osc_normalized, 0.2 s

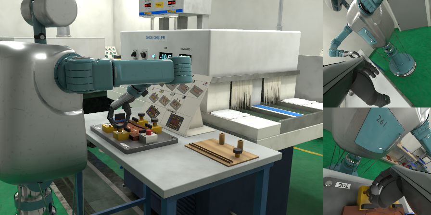R 364 -60 82, 1 -1 -100, -69 72 -1, 23, tips 15 28 123, 25 67 125, 6 66 125. L 419 422 152, 0 0 -100, 43 90 0, 64, tips 15 -7 124, 21 -87 126, 4 -86 125. Base. Camera -454 -997 442, 74 64 -23, 66 -75 1

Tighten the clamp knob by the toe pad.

[0.000, -0.002, 0.000, 0.007, 0.004, -0.575, 0.82, 0.000, 0.000, 0.000, 0.000, 0.000, 0.000, 0.000, 0.000, 0.000, 0.000, 0.000, 0.000, 0.000, 0.000, 0.000, -0.35, 0.000, 0.000, 0.000, 0.000, 0.000, 0.000, 0.000, 0.000, 0.000, 0.000, 0.000, 0.000]
